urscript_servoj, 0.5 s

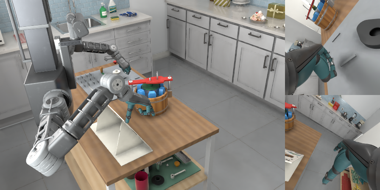R joints 95 96 -59 124 -82 85 -160, 399 -400 345, 0 0 -100, 98 18 0, 72, tips 15 -12 123, 16 105 124, 7 44 75, -10 40 66. L joints 51 93 -71 76 140 -54 -108, 460 630 42, 30 14 -94, -45 89 -1, 1, tips 18 -34 106, 18 -56 108, 6 -43 68, -10 -41 60. Torso joints 329. Base. Camera 266 -1372 1035, 13 85 -51, 98 -18 -6
servoj([1.6502, 1.6732, -1.0265, 2.1561, -1.4385, 1.4841, -2.7920]) # right
rq_move(65) # right
set_thumb([0.015, -0.012, 0.123]) # right
set_index([0.016, 0.105, 0.124]) # right
set_middle([0.007, 0.044, 0.075]) # right
set_ring([-0.010, 0.040, 0.066]) # right
servoj([0.8913, 1.6184, -1.2444, 1.3314, 2.4482, -0.9396, -1.8907]) # left
rq_move(253) # left
set_thumb([0.018, -0.034, 0.106]) # left
set_index([0.018, -0.056, 0.108]) # left
set_middle([0.006, -0.043, 0.068]) # left
set_ring([-0.010, -0.041, 0.060]) # left
set_torso([0.329])
set_base([0.000, 0.000, 0.0000])

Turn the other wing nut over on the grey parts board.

set_middle([0.007, 0.044, 0.074]) # right
set_ring([-0.010, 0.041, 0.065]) # right
servoj([0.8839, 1.6016, -1.2099, 1.2891, 2.3940, -1.2778, -1.6878]) # left
rq_move(255) # left
set_thumb([0.017, -0.038, 0.104]) # left
set_index([0.020, -0.051, 0.105]) # left
set_middle([0.006, -0.044, 0.065]) # left
set_ring([-0.010, -0.043, 0.057]) # left
